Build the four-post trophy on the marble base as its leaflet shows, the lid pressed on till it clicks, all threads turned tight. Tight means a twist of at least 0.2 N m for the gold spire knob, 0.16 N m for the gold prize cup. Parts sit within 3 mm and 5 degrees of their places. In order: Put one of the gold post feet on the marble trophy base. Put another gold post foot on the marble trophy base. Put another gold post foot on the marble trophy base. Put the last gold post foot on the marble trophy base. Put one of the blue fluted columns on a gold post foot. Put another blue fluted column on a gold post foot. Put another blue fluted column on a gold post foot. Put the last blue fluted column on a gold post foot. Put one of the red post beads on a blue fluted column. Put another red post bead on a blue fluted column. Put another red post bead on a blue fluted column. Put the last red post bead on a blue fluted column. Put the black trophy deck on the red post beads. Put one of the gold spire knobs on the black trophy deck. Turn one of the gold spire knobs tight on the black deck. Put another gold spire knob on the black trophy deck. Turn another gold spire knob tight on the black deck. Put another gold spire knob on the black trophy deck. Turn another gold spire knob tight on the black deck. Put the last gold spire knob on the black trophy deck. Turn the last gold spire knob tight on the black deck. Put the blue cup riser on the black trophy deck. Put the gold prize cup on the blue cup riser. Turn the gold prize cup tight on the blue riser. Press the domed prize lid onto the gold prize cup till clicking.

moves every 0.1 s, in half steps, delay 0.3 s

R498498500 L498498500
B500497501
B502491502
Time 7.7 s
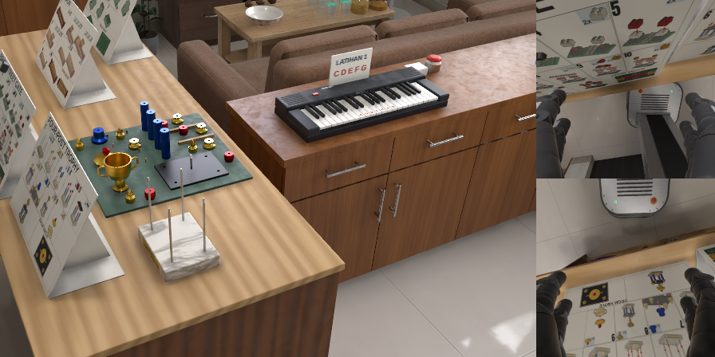C535 R331734577500600500473500596126t518426647i518574647m482574647r482426647e273687529 L309735654500600500528500404126t518574647i518426647m482426647r482574647e243694621

R499500496 B503482504
B505472506
L503498488 B507463509
B508456510
B509450512
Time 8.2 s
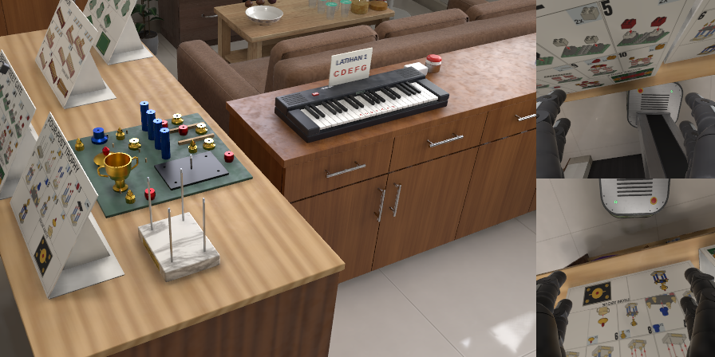C535 R334734572500600499471501596126t518426647i518574647m482574647r482426647e276687522 L311735649500600499529499404126t518574647i518426647m482426647r482574647e246694614

B510445513
B511442514
B511440514
B511438514
B511438514
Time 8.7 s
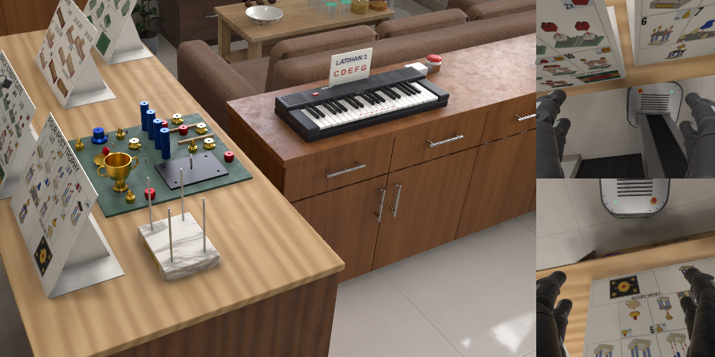C535 R347734550500600500467500594126t518426647i518574647m482574647r482426647e291687499 L321735626500600500533500406126t518574647i518426647m482426647r482574647e256694589

B511441514
B510445514
B509449512
B508455510
B507462509
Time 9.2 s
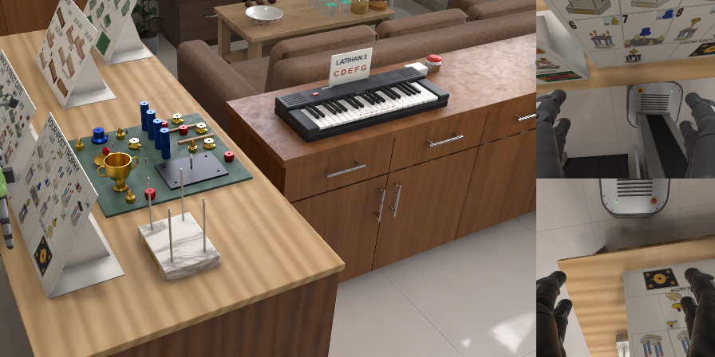C535 R363734526500600500462500592126t518426647i518574647m482574647r482426647e310687473 L333735600500600500538500408126t518574647i518426647m482426647r482574647e270694561

B506470508
B504478505
B502488503
B501495501
B501493502
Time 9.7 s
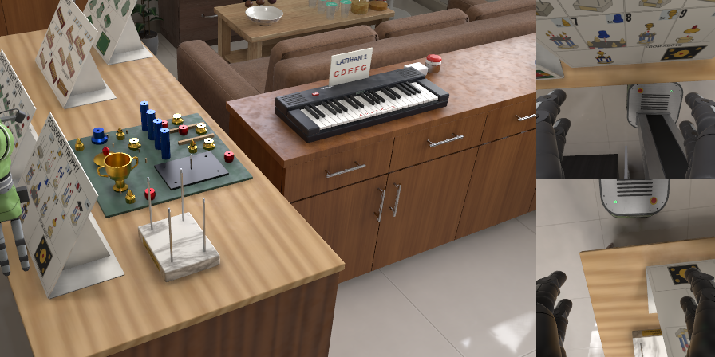C535 R373734512500600500459500591126t518426647i518574647m482574647r482426647e322687457 L341735585500600500541500409126t518574647i518426647m482426647r482574647e279694544

B501485504
B502476506
B503467508
B504459510
B505452511
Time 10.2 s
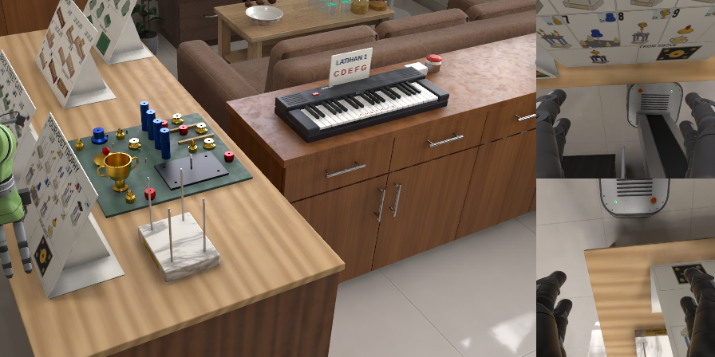C535 R375733510500600499458501591126t518426647i518574647m482574647r482426647e326687452 L342736582500600499542499409126t518574647i518426647m482426647r482574647e282694538

B505447513
B506444514
B506441515
B506439515
B506439515
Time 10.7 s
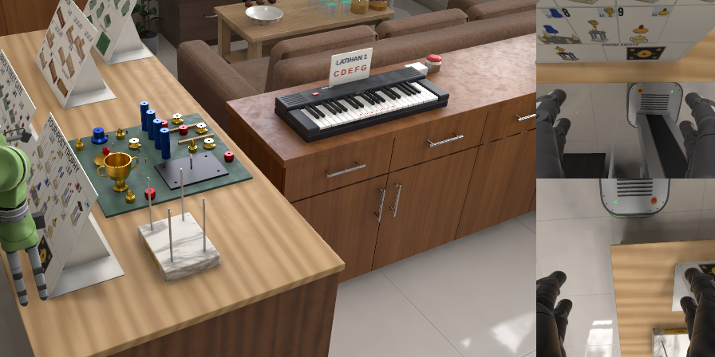C535 R389734489500600500454500589126t518426647i518574647m482574647r482426647e341687431 L352735560500600500546500411126t518574647i518426647m482426647r482574647e294694515

B506440515
B506443515
B506447514
B505452512
B504458510
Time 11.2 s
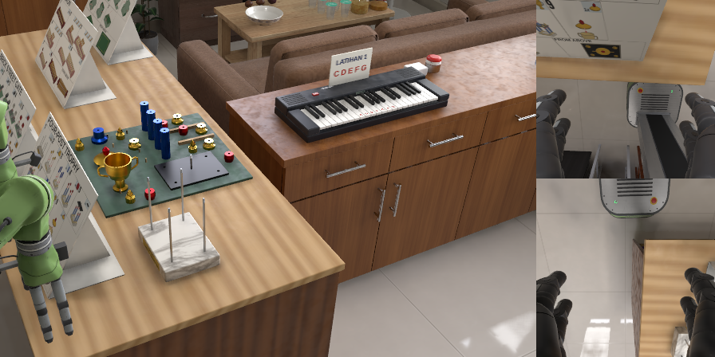C535 R406734467500600500449500586126t518426647i518574647m482574647r482426647e362687406 L365735535500600500551500414126t518574647i518426647m482426647r482574647e309694487

B503465509
B502473507
B502482504
B501491502
hold
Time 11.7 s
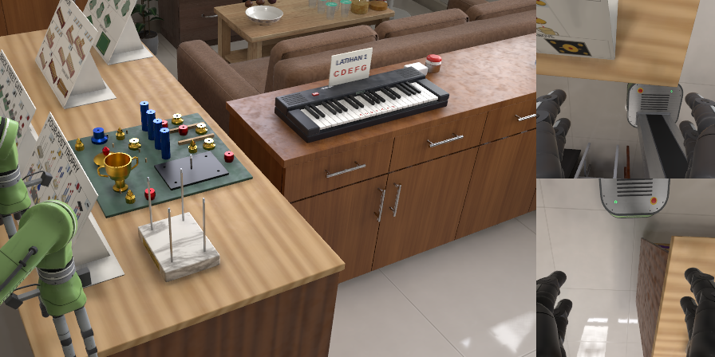C535 R418734453500600500445500584126t518426647i518574647m482574647r482426647e376687391 L375735520500600500555500416126t518574647i518426647m482426647r482574647e320694470

hold
hold
hold
hold
hold
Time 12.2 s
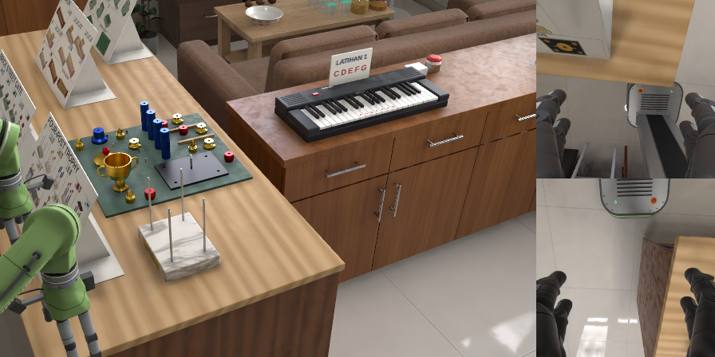C535 R419734452500600500445500584126t518426647i518574647m482574647r482426647e377687389 L375735519500600500555500417126t518574647i518426647m482426647r482574647e322694468

B502496501
B508488502
B516476504
B524465507
B529457508
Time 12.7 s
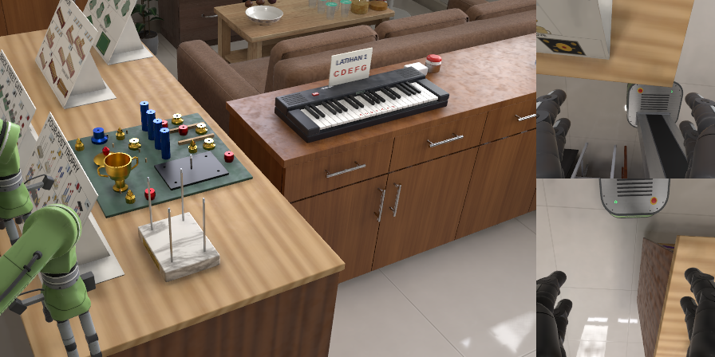C535 R420733451500600500445500583126t518426647i518574647m482574647r482426647e380687388 L376735518500600500555500417126t518574647i518426647m482426647r482574647e324694467

B532452509
B532451509
B530454509
B526461507
B521470506
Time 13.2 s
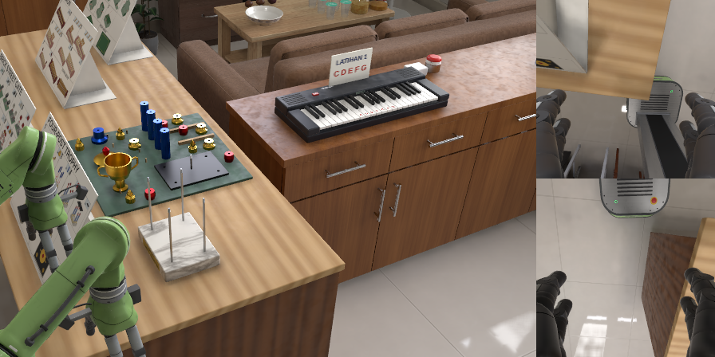C535 R447734443499600500442500582126t518426647i518574647m482574647r482426647e406687379 L401735508500600500558500418126t518574647i518426647m482426647r482574647e348694456

B513480504
B506491502
B506497501
B514495502
B525490503
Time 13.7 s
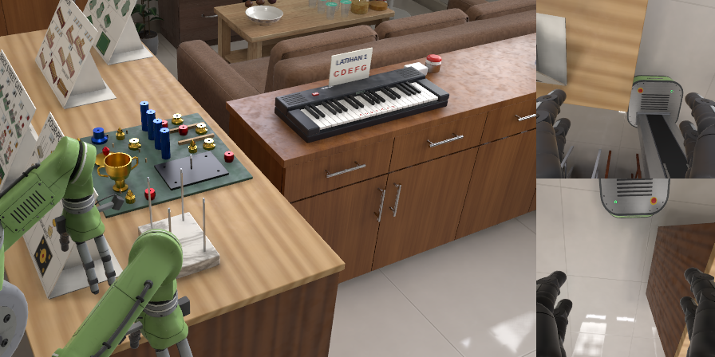C535 R462734438499600500441500581126t518426647i518574647m482574647r482426647e423687373 L415735503499600500559500420126t518574647i518426647m482426647r482574647e363694449

B535486505
B543483506
B549481507
B552480507
B552480507
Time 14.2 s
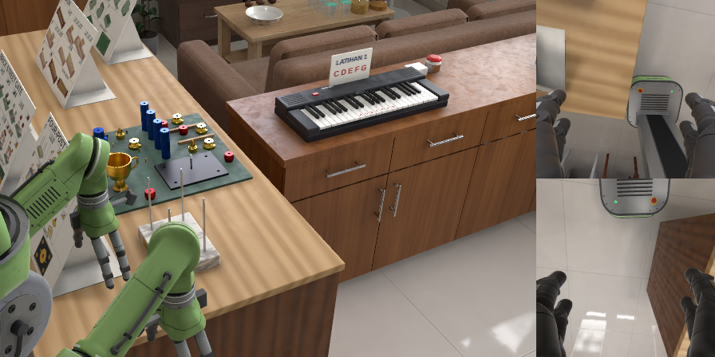C535 R475733444500600500440500580126t518426647i518574647m482574647r482426647e439687379 L427735508500600500561500420126t518574647i518426647m482426647r482574647e378694454

B550480507
B547482507
B542484507
B534486505
B525490503
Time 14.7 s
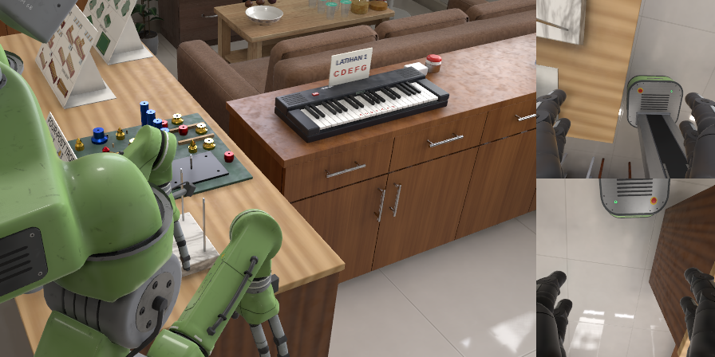C535 R504734455500600500437500578126t518426647i518574647m482574647r482426647e468687388 L454735518500600500563500422126t518574647i518426647m482426647r482574647e405694462

B516494502
hold
B503499501
B506498502
B511496503
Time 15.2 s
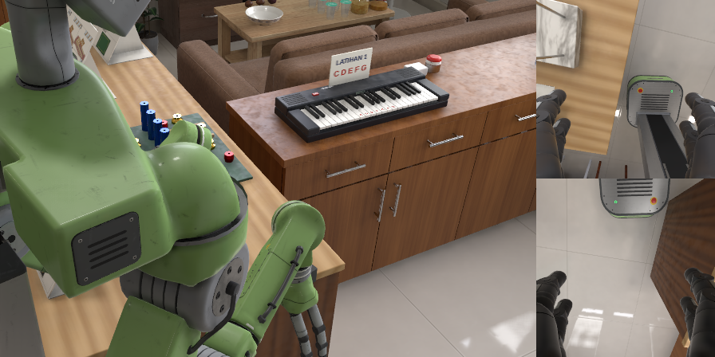C535 R516734460499600500436500577126t518426647i518574647m482574647r482426647e481687392 L466735522499600500564500423126t518574647i518426647m482426647r482574647e417694465

B516494504
B521492506
B525491507
B529489508
B532488509
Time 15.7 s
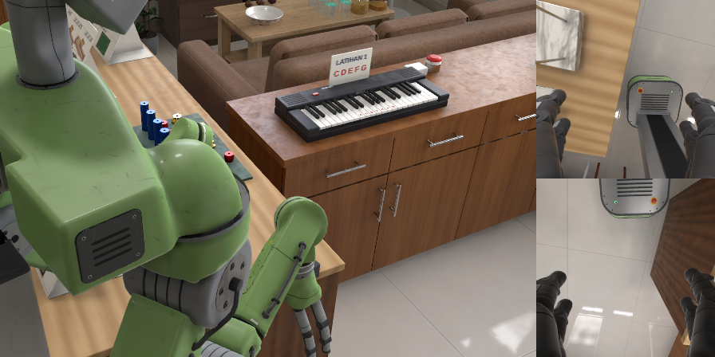C535 R521733463500600500435500576126t518426647i518574647m482574647r482426647e488687396 L469735525500600500565500424126t518574647i518426647m482426647r482574647e423694468

B536487510
B539486510
B543485511
B546484512
B549482513
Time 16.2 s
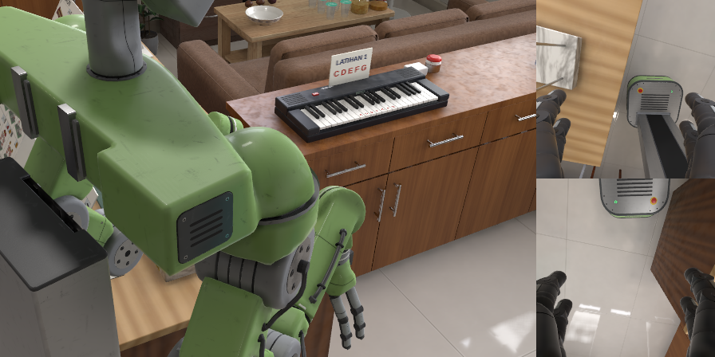C535 R538733473500600500433500574126t518426647i518574647m482574647r482426647e507687405 L484735532500600500567500426126t518574647i518426647m482426647r482574647e440694474

B551481514
B554481515
B556480515
B558479516
B559479516
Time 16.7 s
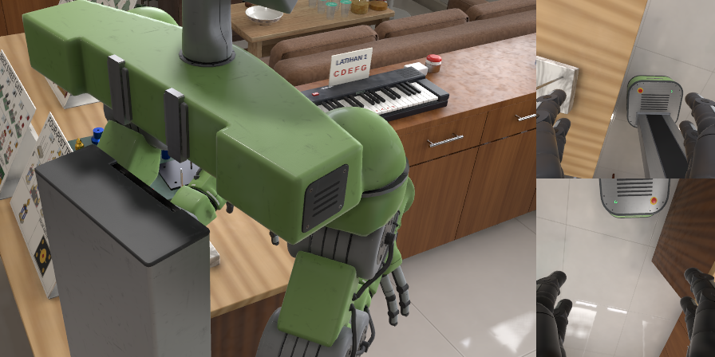C535 R562734489500600500429500570126t518426647i518574647m482574647r482426647e535687419 L506735545500600500571500430126t518574647i518426647m482426647r482574647e464694485

B560479516
B561479516
B561478517
B561478517
B561478517
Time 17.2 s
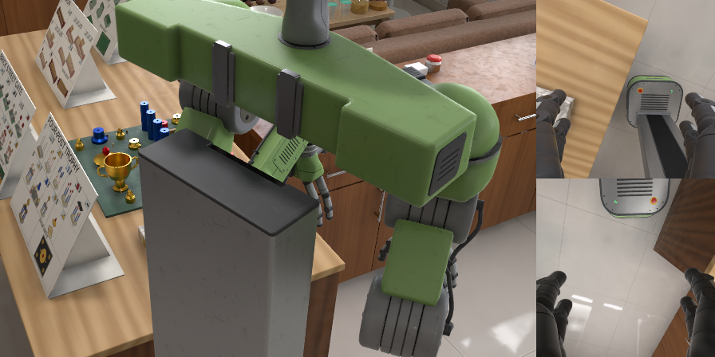C535 R590734509500600500425500566126t518426647i518574647m482574647r482426647e566687438 L530735562500600500575500434126t518574647i518426647m482426647r482574647e492694499

B561478516
B560478516
B559479516
B558480516
B556481515
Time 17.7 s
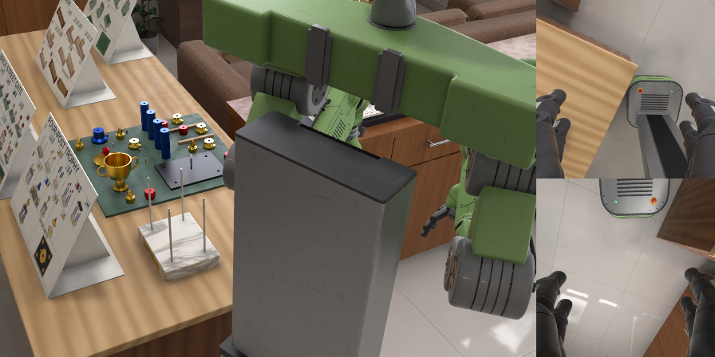C535 R617734532500600500421500561126t518426647i518574647m482574647r482426647e598687459 L554735581500600500579500439126t518574647i518426647m482426647r482574647e520694515

B554481514
B551481514
B549482513
B546484512
B543485512
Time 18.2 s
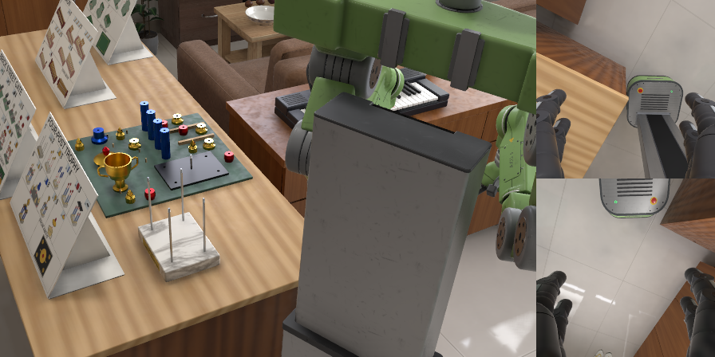C535 R640734554500600500417500556126t518426647i518574647m482574647r482426647e625687480 L574735599500600500583500444126t518574647i518426647m482426647r482574647e544694532

B539486511
B536487510
B532488509
B528489508
B524491506
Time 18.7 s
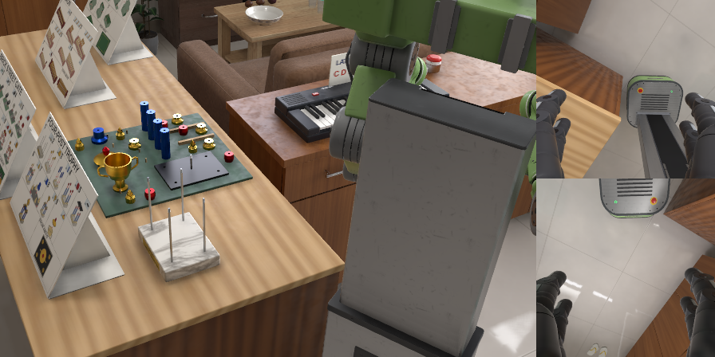C535 R656734572500600500415500553126t518426647i518574647m482574647r482426647e645687497 L589735614500600500585500447126t518574647i518426647m482426647r482574647e561694545

B520493505
B516494504
B511496503
B507498502
hold
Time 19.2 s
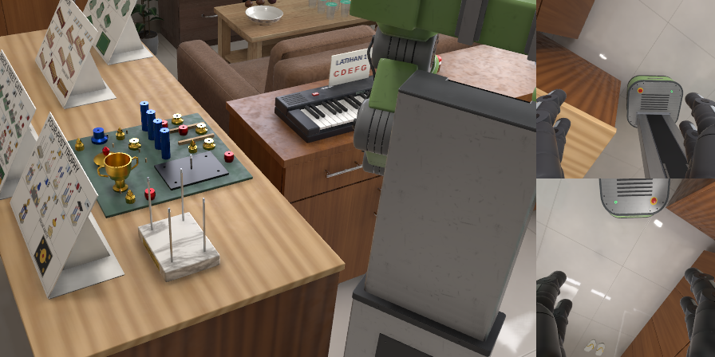C535 R665734581500600500414500551126t518426647i518574647m482574647r482426647e656687506 L597735622500600500586500449126t518574647i518426647m482426647r482574647e571694553

B502498503
B503497509
B506495515
B509493521
B513491527
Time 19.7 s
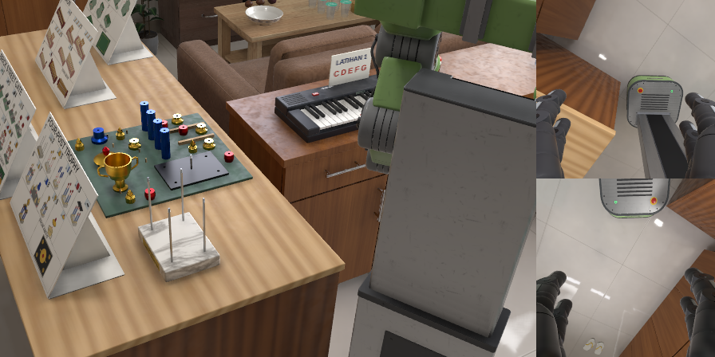C535 R666733584500600500413500549126t518426647i518574647m482574647r482426647e658687509 L596735623500600500587500451126t518574647i518426647m482426647r482574647e572694554

B515489533
B517487539
B519486545
B522485549
B524483554
